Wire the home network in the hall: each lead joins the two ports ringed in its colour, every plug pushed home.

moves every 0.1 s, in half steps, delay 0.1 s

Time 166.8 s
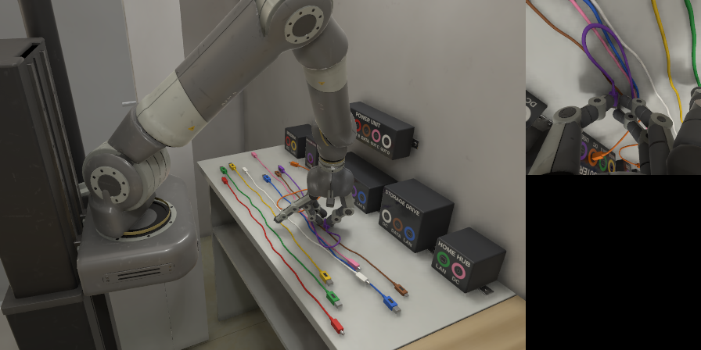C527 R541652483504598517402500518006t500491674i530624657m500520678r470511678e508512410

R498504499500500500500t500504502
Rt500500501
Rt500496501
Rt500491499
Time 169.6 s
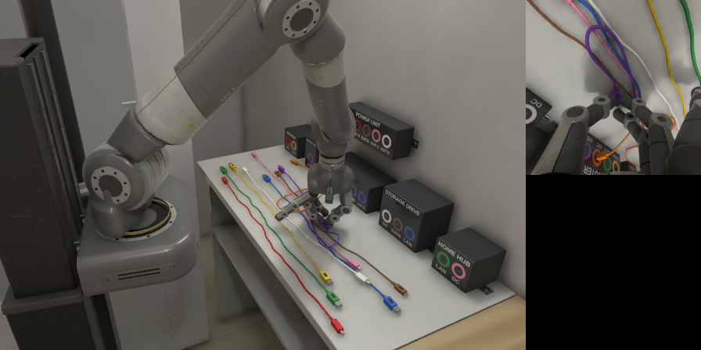C527 R542651483505599514403502522002t500495676i530624657m500520678r470511678e507511413

Rt500492494
Rt500492496
Rt500498501
Rt500502504
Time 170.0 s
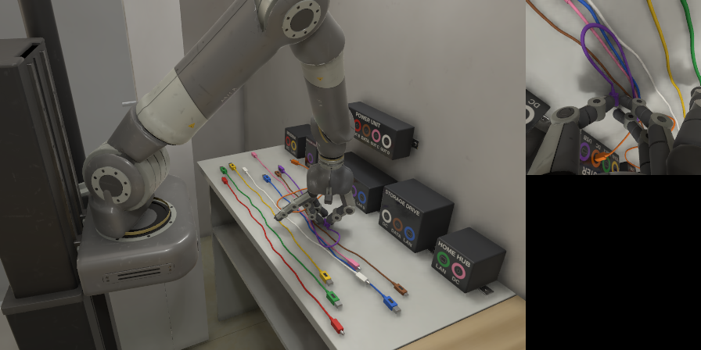C527 R542651483505599514402501522009t500488670i530624657m500520678r470511678e507511413

hold
hold
hold
hold
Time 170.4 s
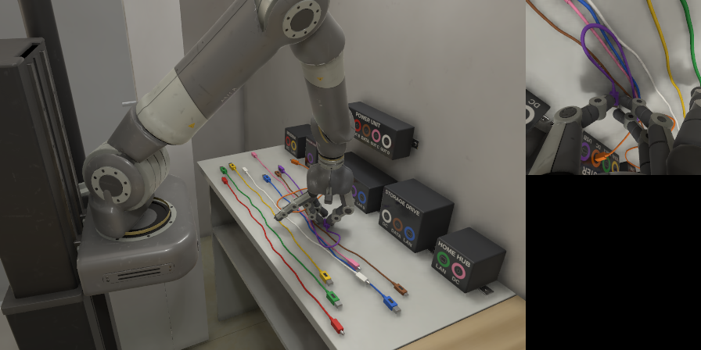C527 R542651483504599514402501522006t500491674i530624657m500520678r470511678e507511413

hold
hold
Rr500498499
hold
Rr500498499
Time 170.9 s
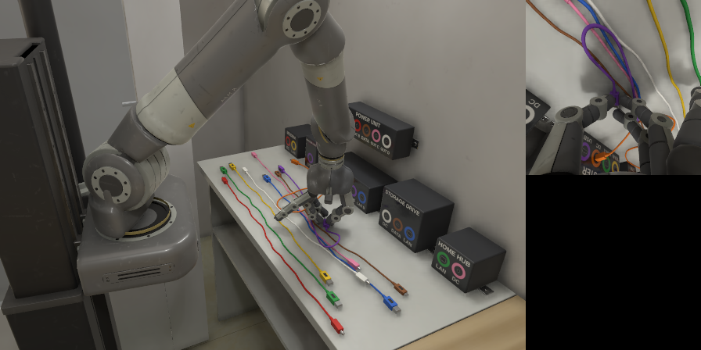C527 R542651483505599514402501522006t500491674i530624657m500520678r470509677e507511413

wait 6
R500500500492502503500
R502500501485506504500
R501500503483506503500
R499500502483506503500
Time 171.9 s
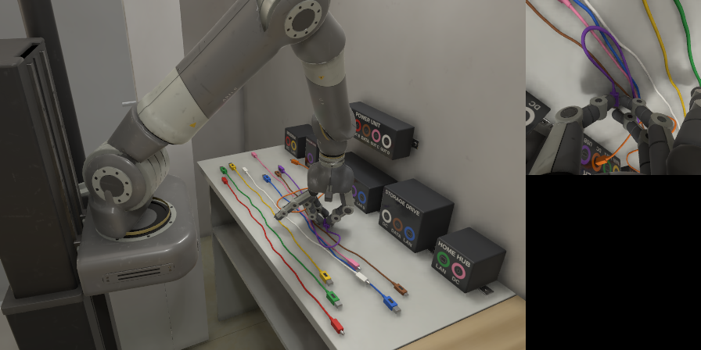C527 R542651483503600507403501525006t500491674i530624657m500520678r470509677e508512418

R502500501483504503500
R501500503485500504500
hold
hold
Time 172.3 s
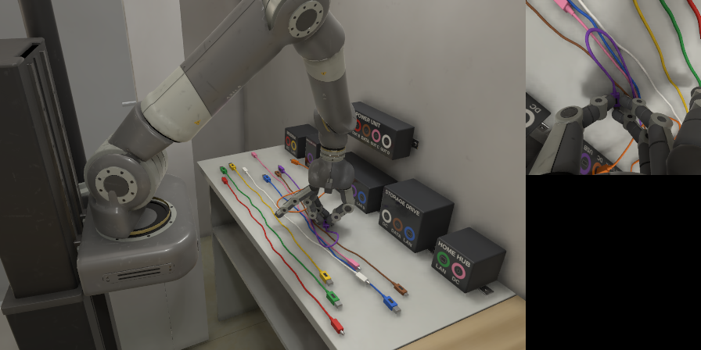C527 R542651483500600496403501526006t500491674i530624657m500520678r470508677e509513423

Rt500501500
hold
hold
Rt500487502m500506500
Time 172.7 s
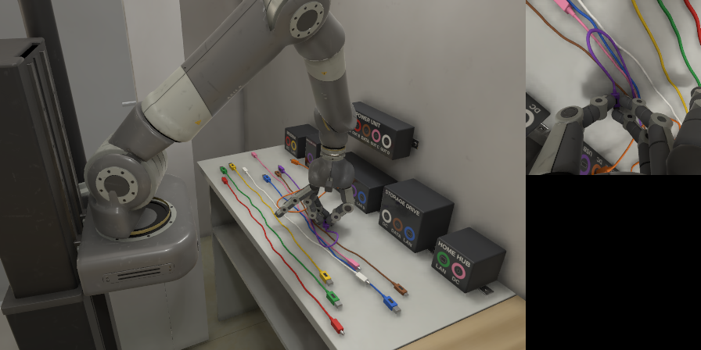C527 R542651483500600496403501526005t500492674i530624657m500520678r470508677e509513423

Rt500480502
Rt500480502
Rt500493500
Rt500502500
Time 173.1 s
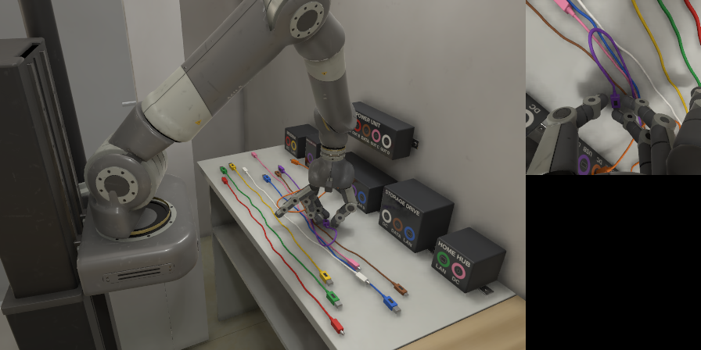C527 R542651483500600496403501526028t500474676i530624657m500526678r470508677e509513423

Rt500506499
Rt500505500r500501500
hold
hold
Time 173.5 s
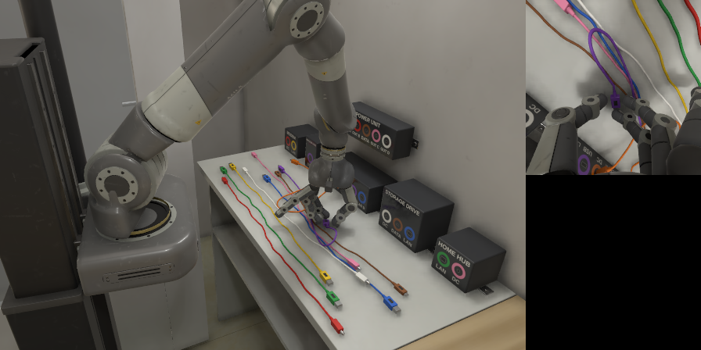C527 R542651483500600496403501526023t500479675i530624657m500526678r470509677e509513423

Rt500501500
Rr500499500
hold
Rm500504500
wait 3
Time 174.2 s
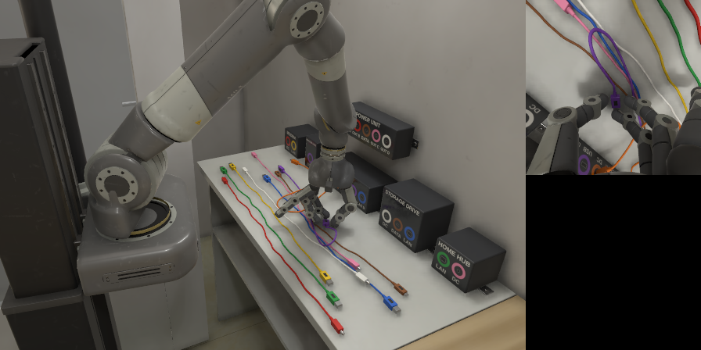C527 R542651483500600496403501526027t500480675i530624657m500530678r470508677e509513424

Rm500501500
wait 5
R502502501504494502500
R503502499508486501500
R506504496511482500500r500501500
R505504498513482501500
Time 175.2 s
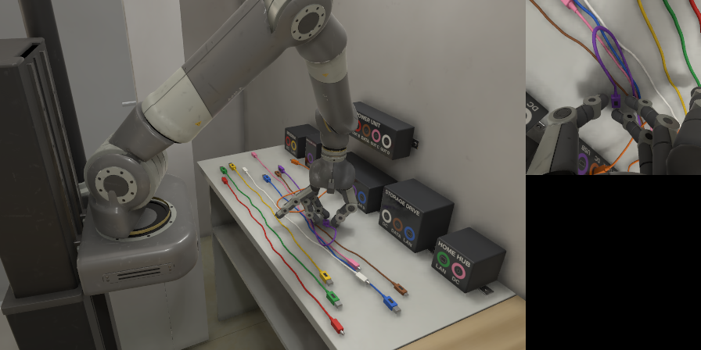C527 R542652483500600499402500519027t500480675i530624657m500530678r470508677e510514420

R505506498516486503500
R503506497518488504500r500501501
R502506496516492503500
R501506498513496501500
